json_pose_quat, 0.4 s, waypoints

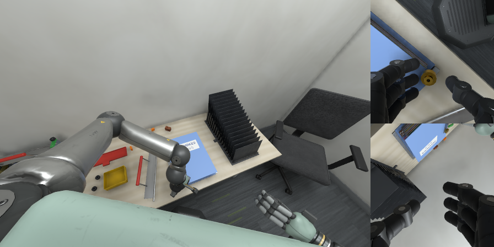R 272 -276 239, 68 69 -26, -41 65 64, 32, tips 0 -26 145, 23 23 147, 0 24 147, -23 24 146. L 286 70 86, 5 -1 -100, -92 39 -5, 36, tips 0 28 145, 23 -26 147, 0 -26 147, -23 -26 147. Base. Head 10 50. Camera 128 12 796, 63 11 -77, 17 -98 0
{"right": {"position": [0.272, -0.276, 0.239], "rotation": [0.440, -0.027, 0.795, 0.417], "gripper": 0.032, "thumb": [0.000, -0.026, 0.145], "index": [0.023, 0.023, 0.147], "middle": [0.000, 0.024, 0.147], "ring": [-0.023, 0.024, 0.146]}, "left": {"position": [0.286, 0.070, 0.086], "rotation": [0.015, -0.554, 0.832, -0.018], "gripper": 0.036, "thumb": [0.000, 0.028, 0.145], "index": [0.023, -0.026, 0.147], "middle": [0.000, -0.026, 0.147], "ring": [-0.023, -0.026, 0.147]}, "base": [0.000, 0.000, 0.000], "head": [0.176, 0.872]}

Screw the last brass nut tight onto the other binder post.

{"right": {"position": [0.272, -0.276, 0.240], "index": [0.023, 0.023, 0.146], "middle": [0.000, 0.023, 0.147]}, "left": {"position": [0.293, 0.076, 0.087], "rotation": [0.010, -0.329, 0.944, -0.018], "thumb": [0.000, 0.027, 0.145], "ring": [-0.023, -0.026, 0.146]}}
